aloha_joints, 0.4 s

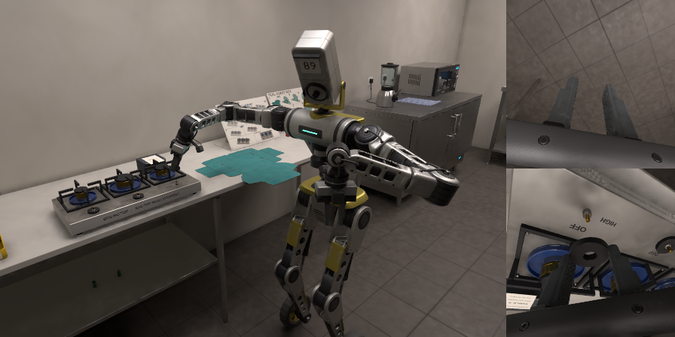R joints 88 78 -86 103 -113 85 -106, 457 -470 150, 27 -30 -91, 75 66 0, 40. L joints 54 72 -40 128 90 -108 102, 331 301 163, 0 0 -100, -77 63 0, 30. Torso joints 438. Base. Camera 1076 861 702, -58 -73 -37, -78 63 -3
[0.940, 1.256, -0.706, 2.228, 1.579, -1.885, 1.778, 0.27, 1.529, 1.361, -1.495, 1.795, -1.973, 1.486, -1.848, 0.36, 0.438, 0.000, 0.000, 0.000]

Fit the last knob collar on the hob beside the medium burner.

[0.940, 1.255, -0.706, 2.227, 1.578, -1.886, 1.778, 0.27, 1.519, 1.359, -1.500, 1.798, -1.985, 1.464, -1.858, 0.27, 0.438, 0.000, 0.000, 0.000]
